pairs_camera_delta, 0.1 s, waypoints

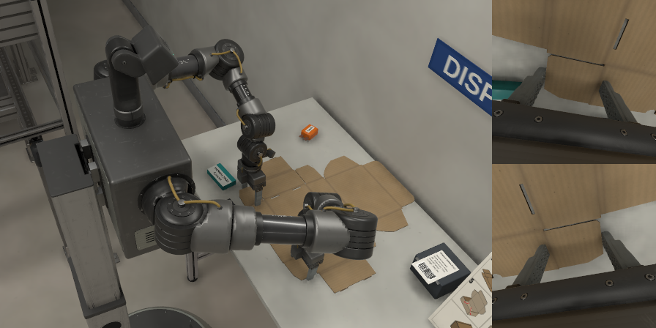R 169 303 1632, -6 67 74, 47 67 -57, 80. L 17 99 1827, -1 74 68, 48 60 -64, 81. Base. Camera 2260, 4 -70 -71

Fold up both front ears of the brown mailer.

R: position x=-2 y=-6 z=+0 rotation rx=+0.6 ry=-0.5 rz=+0.3 grip=-1 | L: position x=+2 y=+0 z=-6 rotation rx=-1.0 ry=+0.2 rz=-0.4 grip=-1 | base forward=+0 left=+0 turn_left=+0.0
